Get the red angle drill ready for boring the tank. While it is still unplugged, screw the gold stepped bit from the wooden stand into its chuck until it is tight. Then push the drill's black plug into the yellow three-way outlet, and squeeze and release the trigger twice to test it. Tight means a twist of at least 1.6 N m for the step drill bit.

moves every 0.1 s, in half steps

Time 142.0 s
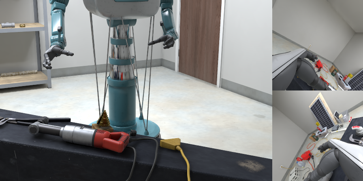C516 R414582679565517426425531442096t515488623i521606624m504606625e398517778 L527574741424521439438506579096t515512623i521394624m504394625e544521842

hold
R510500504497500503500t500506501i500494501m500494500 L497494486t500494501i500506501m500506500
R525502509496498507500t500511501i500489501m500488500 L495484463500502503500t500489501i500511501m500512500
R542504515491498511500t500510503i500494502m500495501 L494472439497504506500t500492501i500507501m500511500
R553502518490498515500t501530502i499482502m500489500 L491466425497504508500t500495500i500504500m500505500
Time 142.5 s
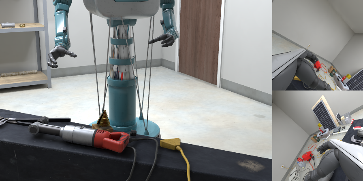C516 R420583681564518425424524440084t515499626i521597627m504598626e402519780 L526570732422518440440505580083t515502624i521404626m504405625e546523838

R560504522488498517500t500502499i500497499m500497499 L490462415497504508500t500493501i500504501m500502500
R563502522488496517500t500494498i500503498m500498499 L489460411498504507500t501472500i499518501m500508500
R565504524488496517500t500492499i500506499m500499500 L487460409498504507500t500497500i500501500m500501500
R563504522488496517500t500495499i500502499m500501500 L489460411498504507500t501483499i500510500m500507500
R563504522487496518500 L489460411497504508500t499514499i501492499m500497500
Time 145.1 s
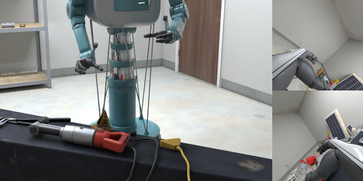C516 R448598691563521425424492435080t515499624i521594625m504594625e419535779 L518557674415500448448500585078t515500624i521407626m504407625e559539786

R500542500501500501500e500540497 L500544500e507544499
R501542501e500538497 L500542500e507544499
R500544503e500540494 L500544500e507544499
R500542500e500540494 L500542500e507544499
R500544500e502540493 L500542500e507544499
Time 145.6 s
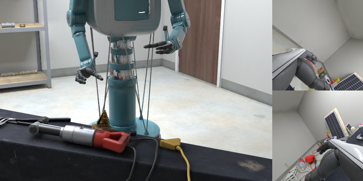C516 R448608691562522425425492435080t515499624i521594625m504594625e419545778 L518568674415500448448499585078t515500624i521407626m504407625e561550786

R500542500e503538494 L500542500e507544499
R500540500e501538496 L500540500e507544499
R499540499e501538496 L500542500e507544499
R500540500e500538494 L500542500e507546499
R500542500e500538494 L500542500e507546499
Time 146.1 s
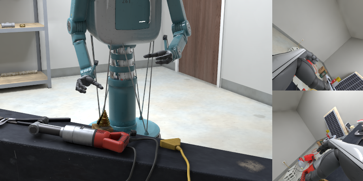C516 R448619691562522425425492435080t515499624i521594625m504594625e420555776 L518579674415500448448499585078t515500624i521407626m504407625e563562786

R500542500e502538493 L500542500e507546499
R500542500e502538493 L500542500e507546499
R500544500e503540492 L500542500e507546499
R500544500e503540492 L500544500e507546499
R500542500e502538493 L500542500e507546499
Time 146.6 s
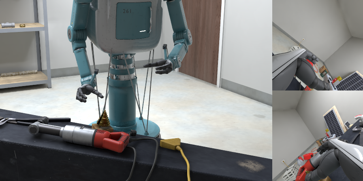C516 R448632691562522425424492435080t515499624i521594625m504594625e420566774 L518591674415500448448499585078t515500624i521407626m504407625e565574786

R500542500e503538492 L500540500e507546499
R501540499e503538492 L500540500e507544499
R501536499e500536494 L500536500e508544500
R500528500499500499500e497532500 L500528500e510544502
R500520500e499522501 L500516500e508532500
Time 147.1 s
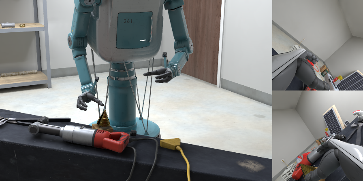C516 R448641691562521425424492435080t515499624i521594625m504594625e420575773 L518601674415500448448499585078t515500624i521407626m504407625e567586786

L500506500499500499500e506514500
Le503500497
hold
hold
hold
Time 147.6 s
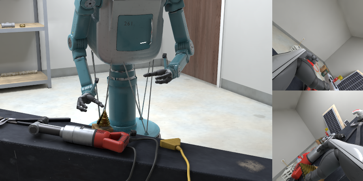C516 R448642691563521425424492435080t515499624i521594625m504594625e420576773 L518602674415501448448500585078t515500624i521407626m504407625e568587785

hold
R510512487i500498500m500499500
R520524475t500511501i500491501m500496500
R527532465t500502500i500498500m500498500
R532536461t500511500i500493500m500495500
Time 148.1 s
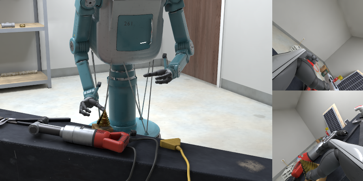C516 R453647686563520425424492435071t515504625i521589625m504592625e424580768 L518602674415501448448500585078t515500624i521407626m504407625e568587785

R532534461t500497499i500503500m500500501
R530528465m500501500
R524520471
R522514473
R516510479
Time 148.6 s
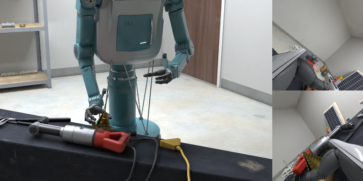C516 R460653677563521425424492435074t515502624i521591626m504592625e431586758 L518602674415501448448500585078t515500624i521407626m504407625e568587785

R513508485
R507504490
R503502497
hold
hold
Rt500506500i500496500m500495500
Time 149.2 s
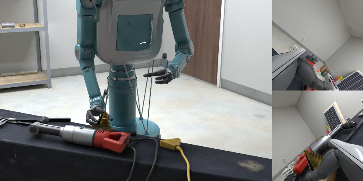C516 R461654676563521425424492435074t515502624i521591626m504592625e432587755 L518602674415500448448500585078t515500624i521407626m504407625e568587785

hold
Rt500506500i500496500m500495500
Rt500505500i500496500m500495500
Rt500505500i500496500m500495500
Rt500505500i500496500m500495500
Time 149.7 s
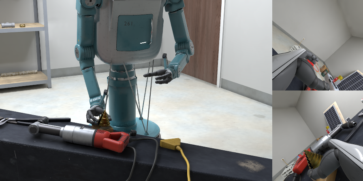C516 R461654676563521425424492435059t515511624i521585626m504584625e432587755 L518602674415500448448500585078t515500624i521407626m504407625e568587785

Rt500504500i500496500m500495500
Rt500504500i500495500m500501500
Rt500499500i500495500m500501500
Ri500495500
Ri500495500
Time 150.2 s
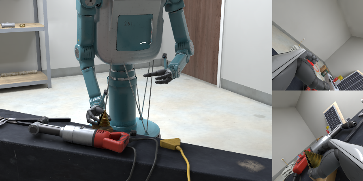C516 R461654676563521425424492435054t515512624i521577626m504584625e432587755 L518602674415500448448500585078t515500624i521407626m504407625e568587785

Ri500495500
Rt500508500i500495499m500497500
Rt502527495i500484496m500491498
Rt503542488i499474492m500485497
Rt504545484i499471490m500484496
Rt504545484i499470490m500482496
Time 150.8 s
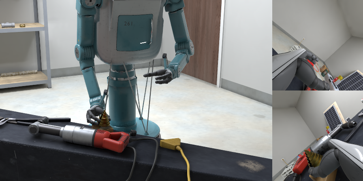C516 R461654676563521425424492435047t515516624i521574625m504582625e432587755 L518602674415500448448500585078t515500624i521407626m504407625e568587785

hold
Rt504545483i500469490m501482496
hold
hold
hold
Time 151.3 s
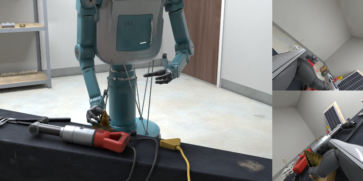C516 R461654676563521425424492435047t515516624i524573625m505581625e432587755 L518602674415500448448500585078t515500624i521407626m504407625e568587785

hold
hold
R500494497
R501482499
R504468499e481490524
R506458500t508546483i496471490e475486532
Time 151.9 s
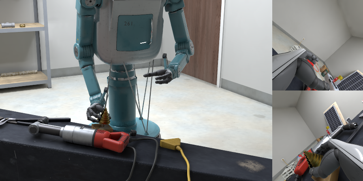C516 R461650675562521425424492435046t512516624i524572625m505582625e430585758 L518602674415500448448500585078t515500624i521407626m504407625e568587785

R509448497e480486536
R514442495e481484535
R521434490496500501500e481484527
R528430486496500504500t507547481i500469489m500479495e481488518
R533436485491500508500e489494508
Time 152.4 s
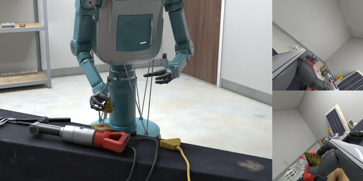C516 R467634673562521424425489435043t515517624i519571625m503580625e425581766 L518602674415500448448500585078t515500624i521407626m504407625e568587785

R531446486486500517500e496502496
R526458486480500522500e496508482
R524466488476500526500e492512469
R523472489474500528500e489514460
R523472489476502529500e488514456
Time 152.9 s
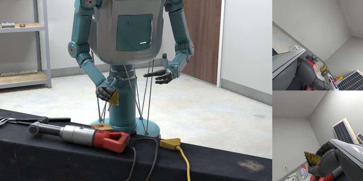C516 R473624670557520420430461440043t516517624i519570625m503579625e423583761 L518602674415501448448500585078t515500624i521407626m504407625e568587785

R521474488476502529500e488514456
R521474488476500529500e488512453
R523474489476500529500e494510459
R523472489476500529500
R521474490476500529500t504549481
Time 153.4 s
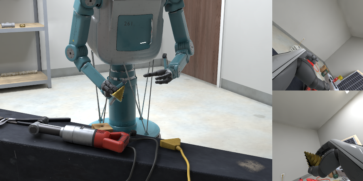C516 R479618666551516416444432453043t517517625i519570625m503579625e422586751 L518602674415500448448500585078t515500624i521407626m504407625e568587785

R521472488476500529500
R523474489476500529500
R523474489473500529500
R520474489473500529500
R520474489476500529500t503549480i501471489
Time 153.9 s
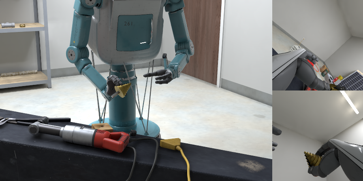C516 R484611663547510412465411472043t516516625i519570625m503579625e424587746 L518602674415501448448500585078t515500624i521407626m504407625e568587785

R520474489476500529500
R521474488476500529500
R521474488476500529500
R523474489476502529500
R520474489478502527500
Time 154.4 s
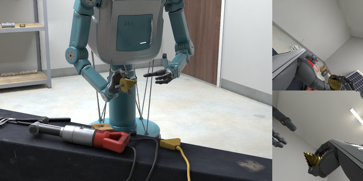C516 R490604660545503411491401493043t516516625i522569625m504579626e424588741 L518602674415501448448500585078t515500624i521407626m504407625e568587785

R516480490481500521500
R509486494487500515500
R504494499
hold
hold
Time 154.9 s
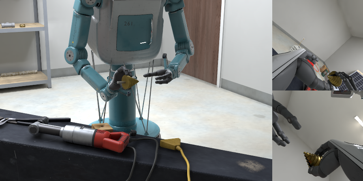C516 R492602659544500410500400500043t516516625i522569625m504579626e423588738 L518602674415500448448500585078t515500624i521407626m504407625e568587785

L482502490499500501500t500497500i500501500m500501500
L464502480497498503500t501488501i500507501m500504500
R500498500 L447504468497498506500t500496500i500502500m500502500
L438506462497498506500t500503500i500499500m500499500
L436506462499498504500i500497499
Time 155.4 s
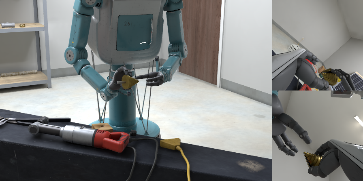C516 R492602659545500410500400500043t516516625i522569625m504579626e423588738 L508603668415496447447500585070t515495625i521409626m504409625e558589779

L440504464499498501500
L448500469499498501500
L457500472
L461500477
L465498478e478494471
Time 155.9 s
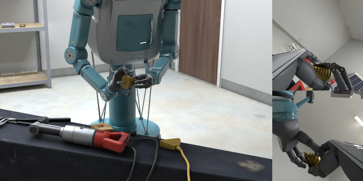C516 R492602659545500410500400500043t516516625i522569625m504579626e423588738 L494603659416495446446500584076t515499625i521408625m504408625e545588770

L472496483e485494476
L480498486500500500500e488494481
L487500493e492496489
hold
L500500500
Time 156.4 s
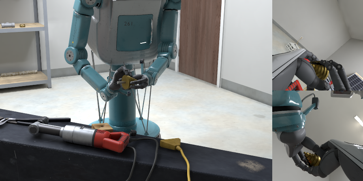C516 R492602659545500410500400500043t516516625i522569625m504579626e423588738 L490603657416494446446500584076t515499625i521408625m504408625e543587766

hold
hold
Lt500497500i500506500m500505500
hold
Li500506500m500505500
Lt500497500i500506500m500505500
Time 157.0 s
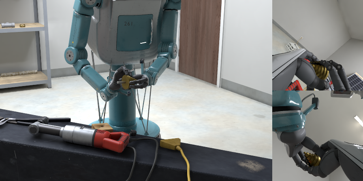C516 R492602659545500410500400500043t516516625i522569625m504579626e423588738 L490603657416495446446500584067t515496625i521415625m504413625e543587766

Li500506500m500505500
Lt500497500i500501500m500505500
Lt500497500m500505500
Lt500497500m500501500
Lt500497500
Lt500497500
Lt500497500
Lt500496500
Lt500493499i500506500m500503499
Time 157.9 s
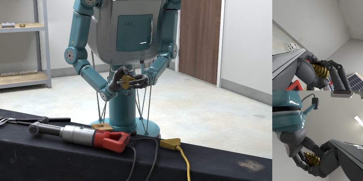C516 R492602659545500410500400500043t516516625i522569625m504579626e423588738 L490603657416495446446500584056t515488624i521417625m504417625e543587766

Lt502474495i500519498m500510498
Lt504456487i499531494m500517496
Lt505451483i499534491m500519495
Lt505450482i499537490m501521495
Rt502549480m501481494 Lt505450481
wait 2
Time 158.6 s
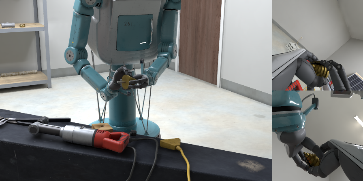C516 R492602659545500410500400500043t515516624i523569625m505579625e423588738 L490603657416495446446500584053t516487625i522418625m504419625e543587766

hold
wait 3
R500500500t502527494i498485496m500490498
Rt501500500i500499500m500499500
Rt500499500i500501500m500501500
Rt499500500i501502500m500502500
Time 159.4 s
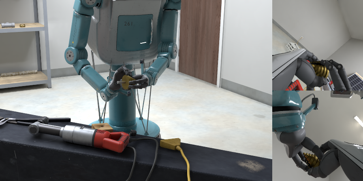C516 R492602659545500410500400500047t515513625i522570625m505580626e423588738 L490603657416495446446500584053t515487625i522418625m504419625e543587766

Rt499500500i500503500m500503500
Rt499500499i500503500m500503500
Rt500494499i500510500m500508500
Rt500490499i499515500m499512500
Rt500487500i499516500m499514500
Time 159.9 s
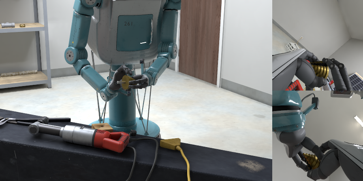C516 R492602659545500410500400500063t515507624i522581626m505589626e423588738 L490603657416495446446500584053t513487624i522419625m504419626e543587766

Rt500494500m499508500
Rm499502500
Rt500502501m500497500
Rm500496500 Lt509449481
Rt501501500m500496500
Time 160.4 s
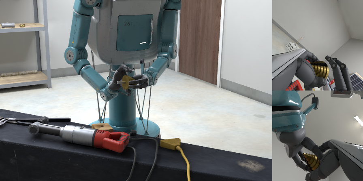C516 R492602659545500410500400500077t515501625i522591626m504594626e423588738 L490603657416495446446500584053t513487624i522419625m504419626e543587766

hold
hold
R496500510
R488500525
R478500544
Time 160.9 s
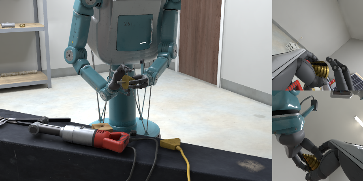C516 R491602661545500410500400500075t515502624i522591626m504592626e422588740 L490603657416495446446500584053t514487625i522419625m504419626e543587766

R469500555
R457500553503498506500e446478533
R437502541508494514500
R412506521517490523500
R385508500526486533500
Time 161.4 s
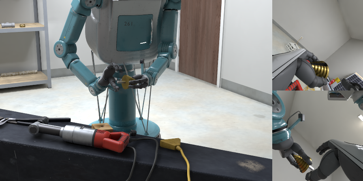C516 R476603673547510413509401493075t515502624i522591626m504592626e404580748 L490603657416494446446500584053t514487625i522419625m504419626e543587766

R369508485532484542500
R362508478533482546500
R360508474535482547500
R360508471535482547500
R370510473536482549500 Lt509449480
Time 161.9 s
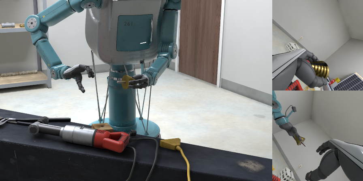C516 R441607668547555431550419470075t515502624i522591626m504592626e372547740 L490603657416494446446500584053t514487625i522419625m504419626e543587766

R386514474536482549500
R411518480533482546500e477394433 Le499500499
R441520488532484542500e491440473 Le501500499
R456520492529486539500e496476513
R461520491525488537500e498496518
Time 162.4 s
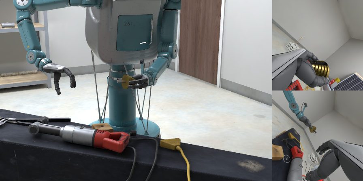C516 R420613665528587460581456462075t515502624i522591626m504592626e365524728 L490603657416494446446500584053t518487625i522419625m504420626e543587766

R463520491524488533500e498496507
R470518492522488531500e500498492 Lt504449481
R473518495522488531500e502498479
R473520495525488534500e502494470
R470524495528488534500e505494453
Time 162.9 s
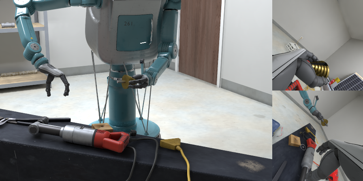C516 R411618664504598481594489466075t515502624i522591626m504592626e365523725 L490603657416495446446500584053t516487625i522419625m504420626e543587766

R469524494526488536500e508490442
R465532495529486539500e517490428
R462544495530486540500e525494411
R465556498525488532500e533498410
R470562501515492519500e540492406
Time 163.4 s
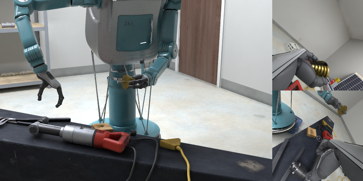C516 R401628664474596504594526480075t515502624i522591626m504592626e370522706 L490603657416495446446500584053t516487625i522419625m504420626e543587766

R476556504e541486410
R480548503501500504500e544490424
R486530500e532498450
hold
hold
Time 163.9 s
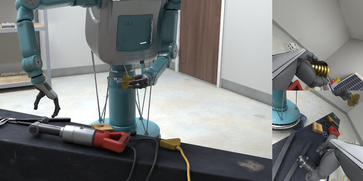C516 R397638664470595506593531482075t515502624i522591626m504592626e379520690 L490603657416495446446500584053t516487625i522419625m504420626e543587766

R500498500
hold
hold
R499496499
R494490497499498499500
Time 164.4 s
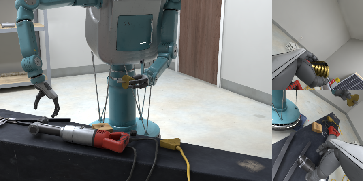C516 R397637664470595506593531482075t515502624i522591626m504592626e379520690 L490603657416495446446500584053t516487625i522419625m504420626e543587766

R489484494497498497500
R483482494
R482482498497500497500e468514550
R483486503e471524559
R484494507e475536563
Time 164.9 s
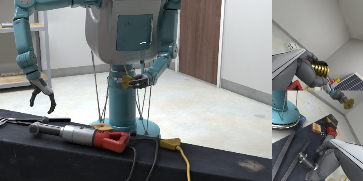C516 R392633663472596504594528482075t515502624i522591626m504592626e372522701 L490603657416495446446500584053t516487625i522419625m504420626e543587766

R493504507e482550559
R501514507503500500500e492560549
R508520506e499562545
R514522503501500504500e505558534
R517522500e509552527
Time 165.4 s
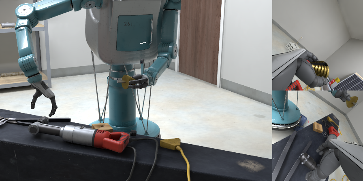C516 R394638665471595506594530482075t515502624i522591626m504592626e370536714 L490603657416494446446500584053t516487625i522419625m504420626e543587766

R517518497500502503500e511544517
R513512496e510530510
R507506499501500501500e506516506 Lt504449480m501519494
hold
hold
